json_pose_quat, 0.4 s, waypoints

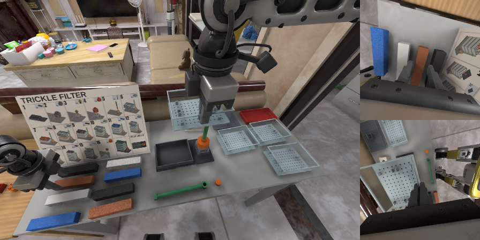R 337 -64 1084, 0 -1 -100, -99 -16 0, 3. L 292 420 819, 0 0 -100, 99 12 0, 39. Base. Camera 119 -2 1314, 68 -2 -74, -3 -100 0
{"right": {"position": [0.337, -0.064, 1.084], "rotation": [0.004, 0.761, -0.648, 0.002], "gripper": 0.003}, "left": {"position": [0.292, 0.420, 0.819], "rotation": [0.002, -0.663, -0.749, 0.000], "gripper": 0.039}, "base": [0.000, 0.000, 0.000]}

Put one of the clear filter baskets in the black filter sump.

{"right": {"position": [0.351, -0.007, 1.017], "rotation": [0.000, 0.762, -0.648, 0.002], "gripper": 0.000}}
